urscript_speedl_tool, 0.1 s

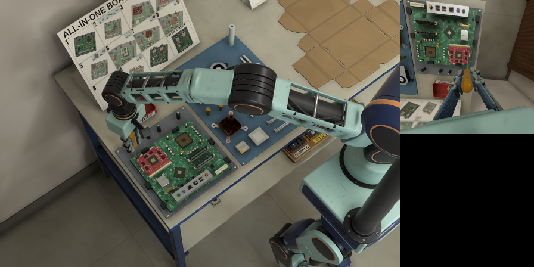R -216 1376 698, -1 100 0, -53 -1 -85, 18. Base. Camera 1521, -2 88 47, 100 2 0

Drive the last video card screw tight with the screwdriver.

speedl(in_tool([0.007, 0.001, 0.001, 0.02, -0.07, -2.09]), a=5)
rq_move(255)
set_base([0.000, 0.000, 0.00])
